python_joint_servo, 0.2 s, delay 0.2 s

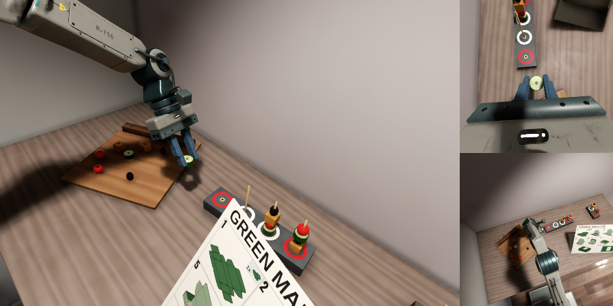R joints -4 46 -2 80 -34 58 -73, 674 -85 143, 4 -49 -87, -100 -8 0, 27. Torso joints 585. Base. Camera 363 -480 547, 61 51 -61, 68 -72 8
arm.servo_j([-0.066, 0.804, -0.042, 1.394, -0.586, 1.004, -1.276])
arm.gripper.move(0.027)
torso.move(0.585)
base.move(0.000, 0.000, 0.000)

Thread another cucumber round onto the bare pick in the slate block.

arm.servo_j([0.077, 0.862, -0.032, 1.208, -0.569, 1.048, -1.462])
arm.gripper.move(0.024)
